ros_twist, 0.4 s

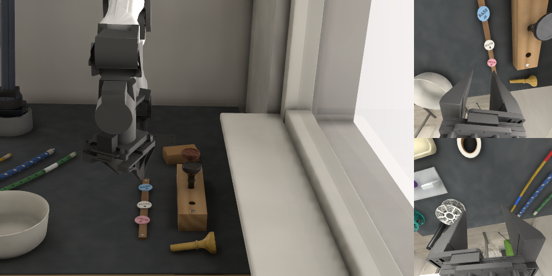R 399 -296 127, 2 1 -100, 2 100 1, 75. L 407 312 97, -5 -1 -100, 42 90 -3, 40. Camera 1426 370 628, -91 7 -41, 6 100 4

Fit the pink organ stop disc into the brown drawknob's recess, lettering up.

right_twist: {linear: {x: 0.000, y: 0.000, z: 0.000}, angular: {x: 0.00, y: 0.00, z: 0.00}}
right_gripper: {position: 0.075}
left_twist: {linear: {x: 0.017, y: 0.044, z: -0.085}, angular: {x: -0.07, y: -0.03, z: -1.47}}
left_gripper: {position: 0.040}
